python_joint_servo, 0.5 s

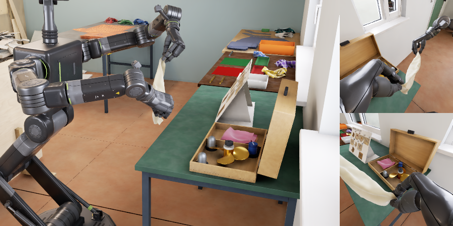R joints 96 52 -86 79 122 -59 4, 559 -197 1059, -25 50 -83, 89 45 0, 0, tips 14 37 125, 24 47 125, 8 48 126, -10 43 56, -22 42 51. L joints 104 39 -70 83 112 -76 29, 497 79 1196, -34 -41 -84, -84 54 8, 0, tips 15 -44 125, 26 -50 126, 8 -50 126, -10 -43 56, -22 -42 51. Torso joints 283. Base. Camera 930 -1431 1556, -24 90 -36, 96 27 2
right.servo_j([1.676, 0.907, -1.497, 1.371, 2.135, -1.029, 0.074])
right.gripper.move(0.000)
right.move_thumb(0.014, 0.037, 0.125)
right.move_index(0.024, 0.047, 0.125)
right.move_middle(0.008, 0.048, 0.126)
right.move_ring(-0.010, 0.043, 0.056)
right.move_little(-0.022, 0.042, 0.051)
left.servo_j([1.814, 0.673, -1.225, 1.455, 1.958, -1.331, 0.514])
left.gripper.move(0.000)
left.move_thumb(0.015, -0.044, 0.125)
left.move_index(0.026, -0.050, 0.126)
left.move_middle(0.008, -0.050, 0.126)
left.move_ring(-0.010, -0.043, 0.056)
left.move_little(-0.022, -0.042, 0.051)
torso.move(0.283)
base.move(0.000, 0.000, 0.000)

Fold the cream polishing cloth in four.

right.servo_j([1.641, 0.920, -1.483, 1.389, 2.161, -1.030, 0.036])
right.move_thumb(0.017, 0.055, 0.119)
right.move_index(0.021, 0.041, 0.122)
right.move_middle(0.006, 0.040, 0.122)
right.move_ring(-0.011, 0.043, 0.056)
left.servo_j([1.821, 0.635, -1.223, 1.400, 1.974, -1.380, 0.447])
left.move_thumb(0.017, -0.063, 0.117)
left.move_index(0.021, -0.039, 0.121)
left.move_middle(0.005, -0.040, 0.120)
left.move_little(-0.021, -0.041, 0.051)
